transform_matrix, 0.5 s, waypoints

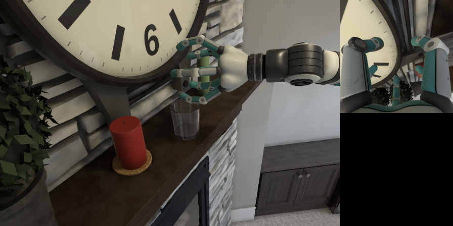R 723 -112 1772, 90 -43 -11, 38 87 -30, 106, tips 0 -62 147, 61 -20 147, 36 49 147, -36 49 146, -58 -19 147. Camera 781 433 1989, -1 -85 -52, -99 7 -10
matrix: -0.231 0.381 0.895 0.723 -0.230 0.873 -0.431 -0.112 -0.946 -0.305 -0.114 1.772; gripper: 0.106; thumb: 0.000 -0.062 0.147; index: 0.061 -0.020 0.147; middle: 0.036 0.049 0.147; ring: -0.036 0.049 0.146; little: -0.058 -0.019 0.147

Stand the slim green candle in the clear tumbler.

matrix: -0.252 0.332 0.909 0.649 -0.224 0.893 -0.389 -0.208 -0.941 -0.302 -0.151 1.765; gripper: 0.096; thumb: 0.000 -0.060 0.147; index: 0.057 -0.019 0.146; middle: 0.034 0.048 0.147; ring: -0.035 0.048 0.147; little: -0.056 -0.018 0.147
